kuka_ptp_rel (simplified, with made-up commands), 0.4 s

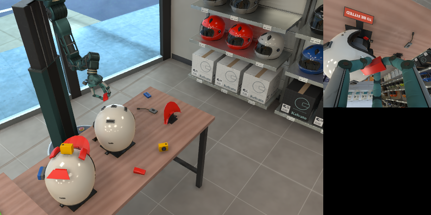R joints 29 12 115 -28 -105 -86, 453 -224 270, 50 -3 -87, 52 81 27, 31, tips 0 -24 151, 20 11 150, -22 13 151. Torso joints 811. Base. Camera 1251 -1621 1424, -23 75 -62, 96 29 -1

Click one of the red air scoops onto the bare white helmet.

PTP_REL {A1 8.88, A2 4.29, A3 -0.45, A4 3.54, A5 -0.82, A6 5.17}
GRIP(15.9)
